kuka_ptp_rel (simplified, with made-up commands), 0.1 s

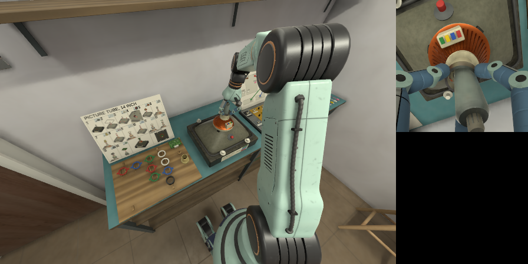R joints 28 23 88 11 63 -74, 456 -218 249, 0 10 -99, 76 65 7, 37, tips 0 -26 145, 23 13 145, -24 14 145. Torso joints 236. Base. Camera 42 175 739, 56 -29 -77, -46 -89 0

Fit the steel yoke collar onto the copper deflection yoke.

PTP_REL {A1 -0.09, A2 -0.08, A3 0.22, A4 0.01, A5 -0.15, A6 0.07}
GRIP(22.7)
